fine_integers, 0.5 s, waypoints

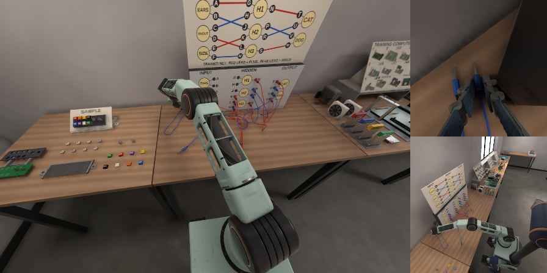R 802 150 27, 49 -30 -82, -44 -90 7, 20. Base. Head -7 47. Camera -1 125 593, 67 -9 -73, -13 -99 0
80203,14997,2653,27540,-6079,8437,1974,0,0,0,-1273,8255

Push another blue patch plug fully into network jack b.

80200,15010,2670,27549,-6073,8444,0,-2,0,0,-1272,8244
